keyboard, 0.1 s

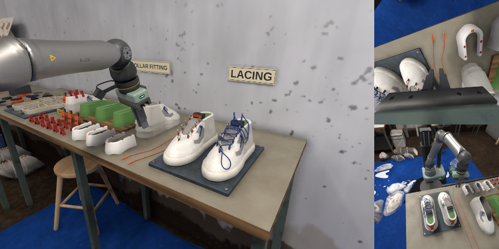R -143 254 669, 20 96 19, -69 0 73, 12. Base. Camera 374, 0 36 93, 100 0 0

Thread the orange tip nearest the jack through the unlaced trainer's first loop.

> a6 f22 s8 q1
